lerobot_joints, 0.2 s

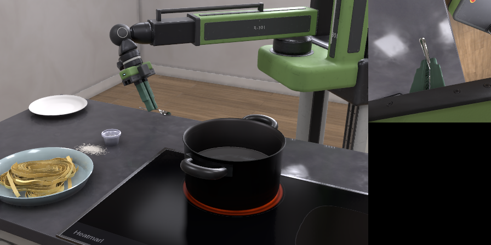R joints -1 125 26 -106 61, 623 115 39, -28 41 -87, -83 -56 0, 6. Torso joints 667. Camera 982 1586 624, -28 -88 -39, -95 31 0
{"j1.pos": -0.8, "j2.pos": 124.6, "j3.pos": 25.6, "j4.pos": -105.8, "j5.pos": 60.7, "grip.pos": 5, "t1.pos": 667.1}

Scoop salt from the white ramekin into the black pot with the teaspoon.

{"j1.pos": -0.6, "j2.pos": 126.2, "j3.pos": 26.2, "j4.pos": -106.2, "j5.pos": 60.7, "grip.pos": 0, "t1.pos": 695.1}
